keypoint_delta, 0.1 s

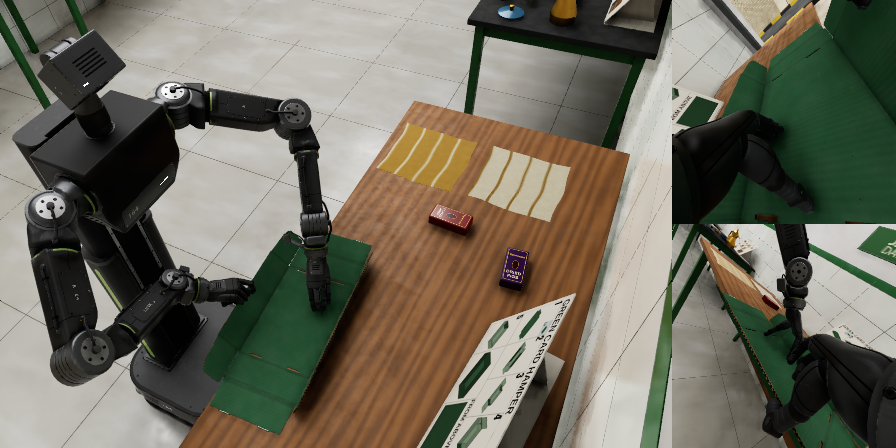R -329 1213 815, 35 93 8, 91 -36 21, 35, tips 13 7 92, 13 72 94, 6 36 62, -8 34 56, -18 33 51. L -141 1260 855, 0 100 0, -2 0 100, 81, tips 12 11 103, 18 -89 104, 4 -90 105, -11 -90 102, -24 -88 86. Base. Camera 2075, -5 75 66, 100 7 0

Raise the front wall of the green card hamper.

R500500501504499500496503498t500500500i500499500m500500500r500500500l500500500 L500504500499499498499503512t500500500i500500500m500513502 B500500500
